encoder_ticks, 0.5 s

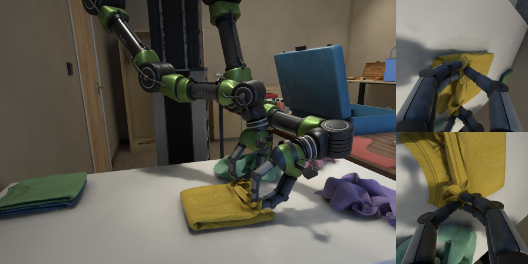R joints -65 35 53 2 -72 140, 366 283 851, 24 -41 -88, 16 -88 45, 0, tips 0 -9 144, 12 7 145, -12 7 145. L joints 42 9 74 77 -107 77, 486 334 851, 28 -58 -76, 29 -71 65, 3, tips 0 12 144, 12 -8 145, -12 -9 145. Torso joints 678. Base. Camera 1034 303 1149, -95 -19 -24, -18 98 -4
1303,2442,2650,2069,1226,3640,0,0,-9,144,12,7,145,-12,7,145,2529,2155,2886,2930,834,2930,3,0,12,144,12,-8,145,-12,-9,145,678,0,0,2048

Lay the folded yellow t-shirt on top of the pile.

1303,2444,2639,2070,1235,3639,26,0,-22,146,12,21,146,-12,21,147,2529,2157,2877,2928,836,2923,26,0,22,145,12,-21,146,-12,-21,146,678,0,0,2048
